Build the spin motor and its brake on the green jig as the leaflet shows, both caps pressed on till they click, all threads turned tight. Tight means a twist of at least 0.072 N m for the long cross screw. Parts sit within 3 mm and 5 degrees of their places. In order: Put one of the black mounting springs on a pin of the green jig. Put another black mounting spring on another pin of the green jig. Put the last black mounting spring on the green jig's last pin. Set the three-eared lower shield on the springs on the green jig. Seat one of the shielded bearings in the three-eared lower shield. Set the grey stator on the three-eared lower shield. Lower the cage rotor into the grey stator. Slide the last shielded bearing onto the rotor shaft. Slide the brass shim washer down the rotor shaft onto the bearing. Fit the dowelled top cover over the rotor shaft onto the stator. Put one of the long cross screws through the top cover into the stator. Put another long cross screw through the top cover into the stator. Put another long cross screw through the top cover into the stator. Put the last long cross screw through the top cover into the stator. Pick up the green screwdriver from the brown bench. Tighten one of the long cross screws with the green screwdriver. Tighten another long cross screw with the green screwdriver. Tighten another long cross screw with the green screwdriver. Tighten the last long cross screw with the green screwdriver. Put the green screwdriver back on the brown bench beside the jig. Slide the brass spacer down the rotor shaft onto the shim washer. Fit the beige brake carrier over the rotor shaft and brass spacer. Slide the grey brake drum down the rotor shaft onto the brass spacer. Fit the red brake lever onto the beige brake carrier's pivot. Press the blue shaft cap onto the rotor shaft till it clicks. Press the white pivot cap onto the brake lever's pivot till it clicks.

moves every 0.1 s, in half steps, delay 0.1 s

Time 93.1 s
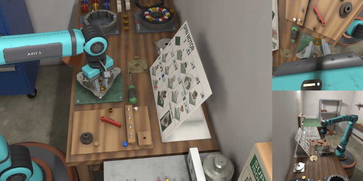C546 R463712461502600501425502434027

R472442620504500498500
R471444622504500498500
R472452620
R475494605504500500500
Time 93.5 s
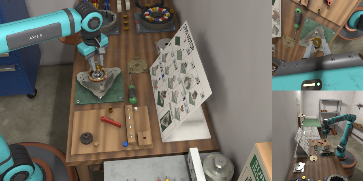C546 R458702482503600502425504434027

R480538583504500500500
R486564552
R492562526
R497542508
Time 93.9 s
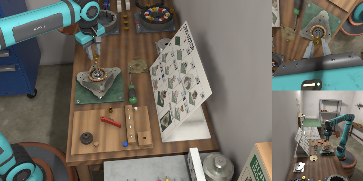C546 R455705497503600503425505434027

R498522501
R499510498
hold
R499502498
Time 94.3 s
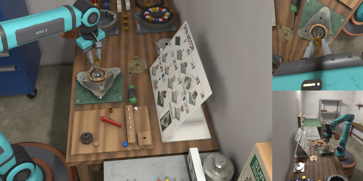C546 R454711498503600504425505434027

hold
hold
hold
R497496499498500501500
R497496499495500502500
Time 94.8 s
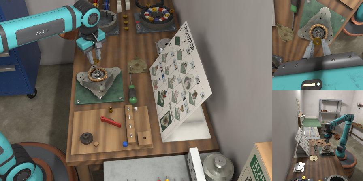C546 R454711498503600504425505434027

R497496499494500505500
R499496498494500505500
R499498498
R499500498
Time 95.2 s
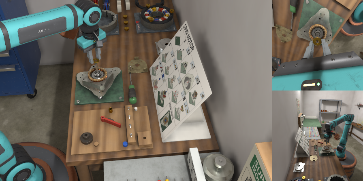C546 R454711498501600501425501434027

hold
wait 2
R497500499
R497502499
R497506499
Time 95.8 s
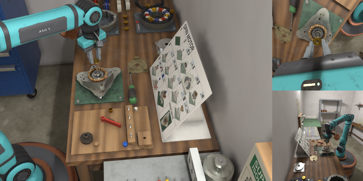C546 R454711498500600500425500434027

R499510498
R499512498
R499512498
R497510499
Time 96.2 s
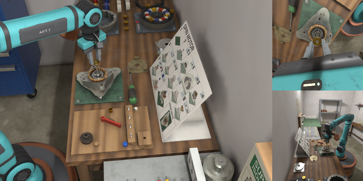C546 R454713498500600500425500434027

hold
hold
R499498498
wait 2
R499510498
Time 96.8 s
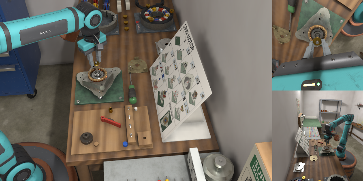C546 R454715498500600500425500434027

R499524498
R497544499
R497558499
R497556499
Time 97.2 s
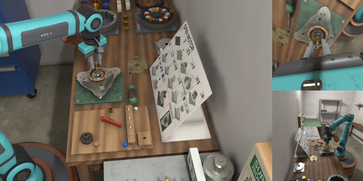C546 R454720498500600500425500434027

R499546498500500500511
R499526498
hold
R497502499
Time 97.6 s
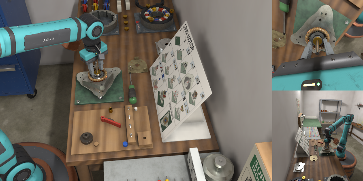C546 R454727498500600500425500434038

hold
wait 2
R499480498
R499458498
R500422500
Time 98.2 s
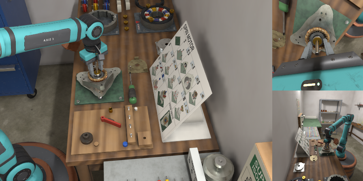C546 R454727498500600500425500434038

R508398508500500500507
R534400527
R561422549500500500508
R587460567
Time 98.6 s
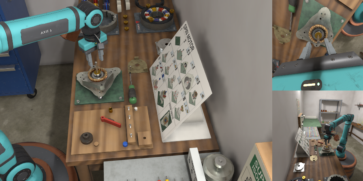C546 R456712499500600500425500434045

R598488577500500500508
R604506581
R605514584500500500508
R607516584
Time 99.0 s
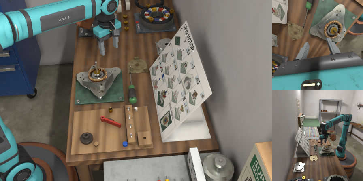C546 R471708512500600500425500434060

R606516582500500500508
R606514582
R604514581501500497508
R605514583
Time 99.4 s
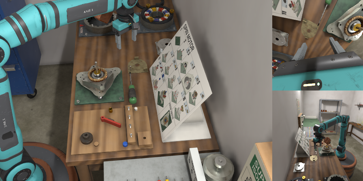C546 R489711526499600500425499434076

R604514581501500497508
R605516583
R604516581502500499507
R606516580
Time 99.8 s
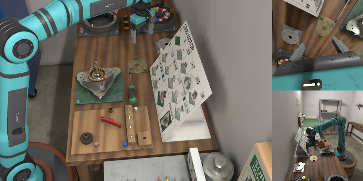C546 R507714541500600500425500434092

R606516580502500499508
R603524579
R597536575
R576564558
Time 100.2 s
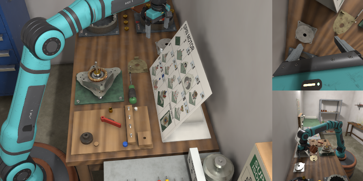C546 R525717555499600500425500434107

R553588540
R529588520
R512570508
R504542500
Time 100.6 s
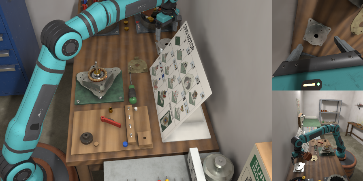C546 R536730564500600500425500434107

R499520498
R499506498
hold
hold
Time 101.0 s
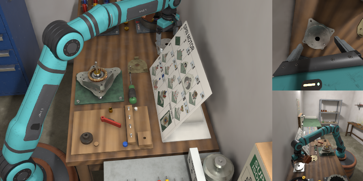C546 R536736564500600500425500434107

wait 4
R500496496
hold
hold
hold
R499508498
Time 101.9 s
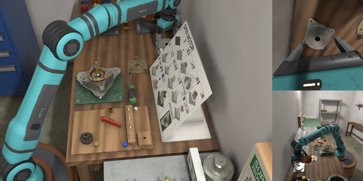C546 R537736564500600500425500434107

R501520497
R501536497
R500544496
R499544498
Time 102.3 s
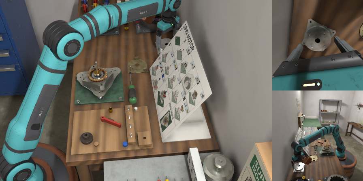C546 R537740564500600500425500434107

R499534498
R499520498
hold
R498500496
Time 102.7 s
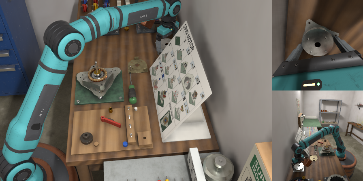C546 R537746564500600500425500434107

hold
R499498498500500500478
hold
hold
